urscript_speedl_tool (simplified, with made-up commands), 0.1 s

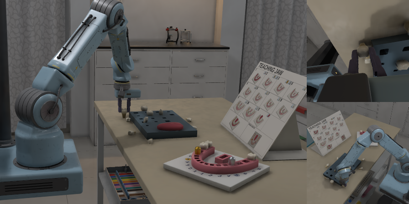R -119 454 1792, -1 100 0, 96 1 27, 24. Base. Camera 494, 1 23 97, 100 -3 0

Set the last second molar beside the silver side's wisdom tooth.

speedl(in_tool([0.000, -0.001, -0.045, 0.00, 0.00, 0.00]), a=5)
rq_move(185)
set_base([0.000, 0.000, 0.00])
